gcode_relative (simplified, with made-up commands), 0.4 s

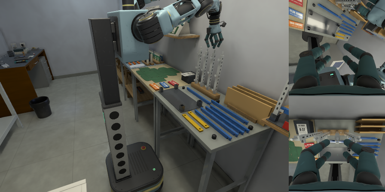R 622 -28 1155, 17 0 -99, 1 -100 0, 32, tips 19 -24 131, 19 24 131, -19 24 131, -19 -24 131. L 464 108 1303, -8 -47 -88, 41 -82 40, 32, tips 19 24 131, 19 -24 131, -19 -24 131, -19 24 131. Base. Camera -193 -855 1350, 31 83 -47, 93 -36 -3

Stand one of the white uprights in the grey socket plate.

T1 G91 G1 X0.0 Y0.0 Z0.0 A0.0 B0.0 C0.0 S31.8
T2 G91 G1 X85.0 Y16.8 Z-61.0 A15.0 B-11.0 C-13.8 S31.5
